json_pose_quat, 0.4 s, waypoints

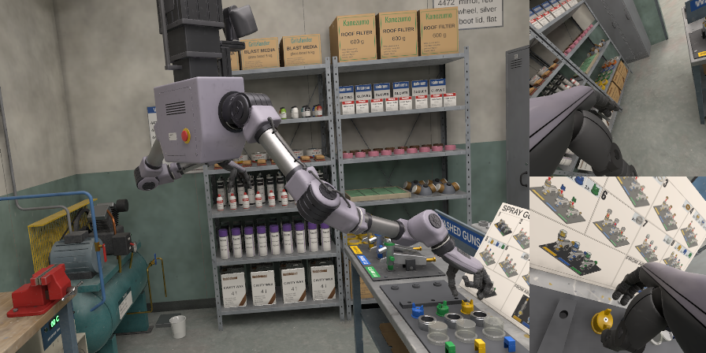R 380 -692 65, 0 1 -100, 51 -86 0, 47, tips 15 16 124, 23 78 126, 5 78 125, -11 40 66, -27 38 60. L 401 362 283, 0 0 -100, -100 0 0, 96, tips 15 12 123, 26 -105 124, 5 -106 125, -16 -106 122, -40 -102 103. Base. Camera -763 -1224 583, 63 76 -13, 76 -65 -8
{"right": {"position": [0.380, -0.692, 0.065], "rotation": [0.003, -0.965, -0.262, -0.002], "gripper": 0.047, "thumb": [0.015, 0.016, 0.124], "index": [0.023, 0.078, 0.126], "middle": [0.005, 0.078, 0.125], "ring": [-0.011, 0.040, 0.066], "little": [-0.027, 0.038, 0.060]}, "left": {"position": [0.401, 0.362, 0.283], "rotation": [0.000, -0.707, 0.707, 0.000], "gripper": 0.096, "thumb": [0.015, 0.012, 0.123], "index": [0.026, -0.105, 0.124], "middle": [0.005, -0.106, 0.125], "ring": [-0.016, -0.106, 0.122], "little": [-0.040, -0.102, 0.103]}, "base": [0.000, 0.000, 0.000]}

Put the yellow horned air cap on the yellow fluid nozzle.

{"right": {"position": [0.380, -0.692, 0.027], "rotation": [-0.002, -0.965, -0.262, -0.001], "thumb": [0.015, 0.015, 0.124], "ring": [-0.011, 0.040, 0.067]}}
